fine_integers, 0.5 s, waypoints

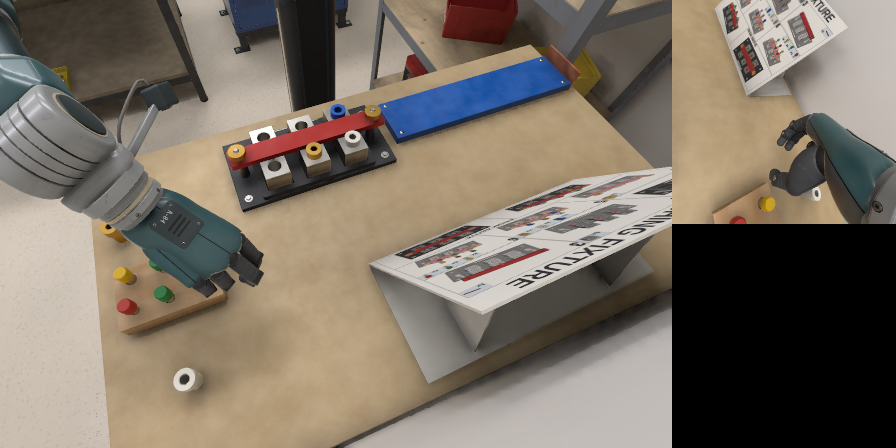R 555 -326 963, -1 1 -100, 74 67 0, 36, tips 15 21 124, 24 72 125, 7 73 125, -10 41 66, -21 40 59. Base. Camera 757 -259 1386, -43 17 -89, 37 93 0
55521,-32588,96273,-12625,-28649,-100,3589,1514,2137,12402,2378,7179,12500,651,7272,12510,-1026,4072,6634,-2129,3954,5931,0,0,0

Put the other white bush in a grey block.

63804,-40873,95458,-16835,-26561,48,3572,1444,2108,12406,2376,7185,12497,654,7197,12509,-1028,4070,6637,-2096,3959,5943,-53,31,0
